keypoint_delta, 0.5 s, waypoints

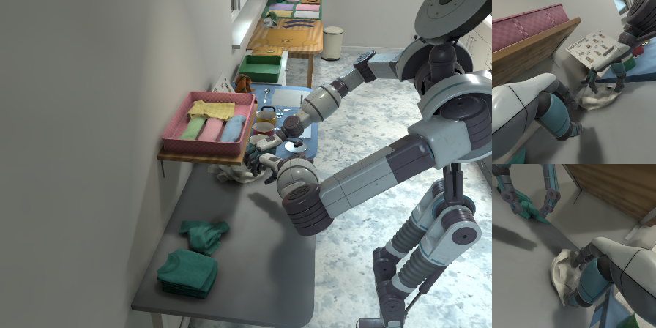R 43 1113 1647, -35 93 -13, -87 -38 -33, 63, tips 22 20 153, 30 102 155, 6 106 154. L 61 1040 1459, -30 91 28, 66 41 -63, 35, tips 21 -30 153, 30 -86 155, 6 -86 155. Base. Camera 1892, -1 56 83, 100 1 0

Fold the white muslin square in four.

R508503502499502500492495499t499496500i500500500m500498501 L500500500502502497497498503t500500500m500500500
